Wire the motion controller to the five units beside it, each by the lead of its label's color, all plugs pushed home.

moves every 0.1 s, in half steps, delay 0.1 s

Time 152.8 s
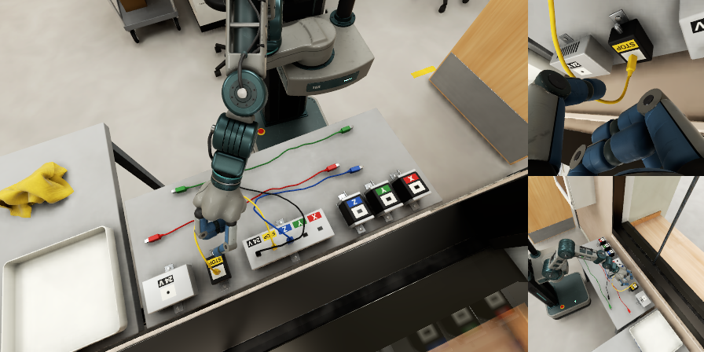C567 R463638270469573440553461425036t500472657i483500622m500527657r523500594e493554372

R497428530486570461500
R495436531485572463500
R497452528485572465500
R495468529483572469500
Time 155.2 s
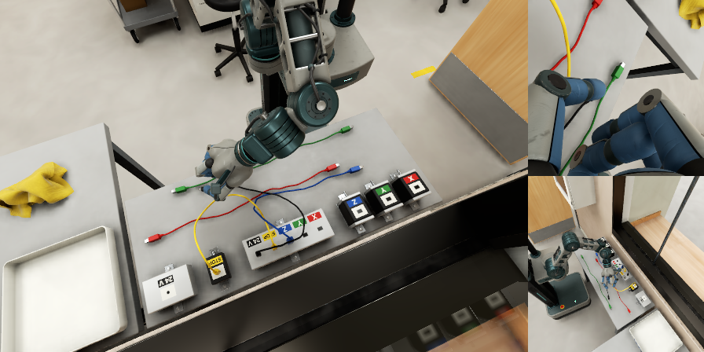C567 R458644309431572499486488598036t500472657i483500622m500527657r523500594e506559362

R498586518486522503500
R499566512490514501500
R499542506494506501500
R500522504e500516498
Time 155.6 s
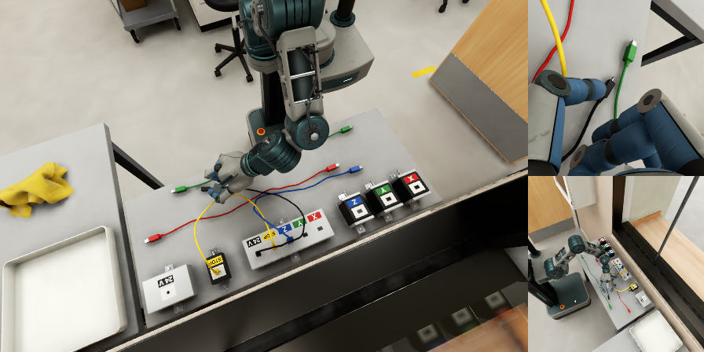C567 R457663313429570503503499600036t500472657i483500622m500527657r523500594e508568356

R502508500
R500502500
hold
hold
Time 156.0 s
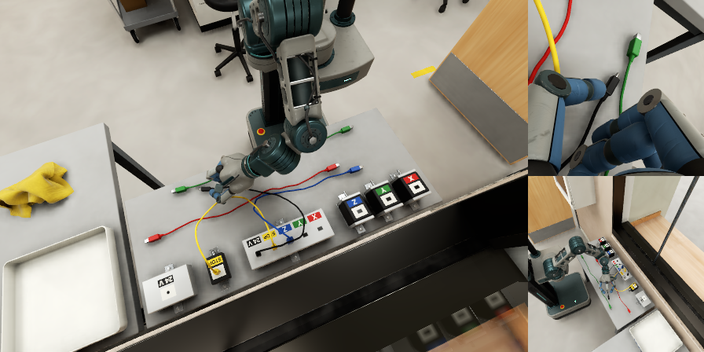C567 R457666313429570503504500600036t500472657i483500622m500527657r523500594e508570355

R492506501500498500500
R486514499500494500500
R478520500500494498500
R476522498498494498500
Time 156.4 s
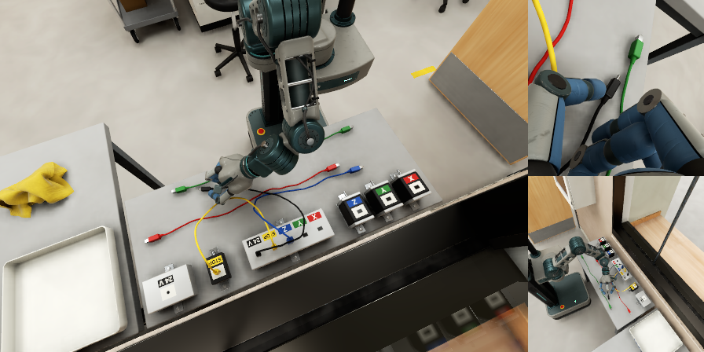C567 R456667313429570502502500600036t500472657i483500622m500527657r523500594e507571355

R478524500498494500500
R480524500500496500500
R486520499
R490516499
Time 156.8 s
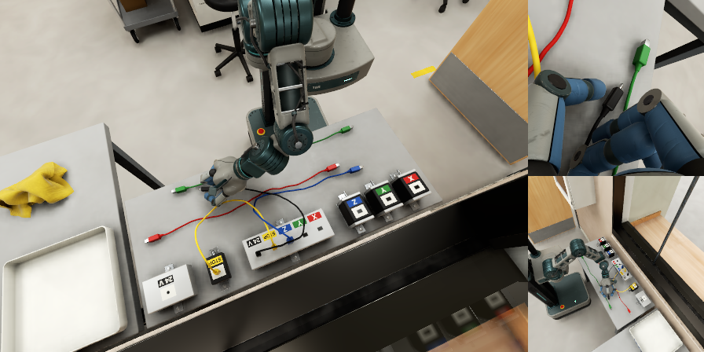C567 R450673313429571499498500600036t500472657i483500622m500527657r523500594e504574354

R496508500
R498504500
hold
R500502500
